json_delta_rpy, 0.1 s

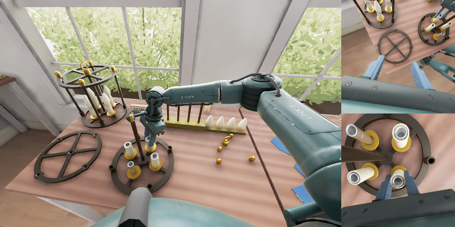R 453 5 71, -12 24 -96, 90 43 0, 29. L 453 433 355, 24 -35 -91, -82 -57 0, 64. Base. Camera 112 -17 512, 74 -16 -66, -21 -98 0

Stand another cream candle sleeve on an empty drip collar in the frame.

{"right": {"grip": 0.41}}
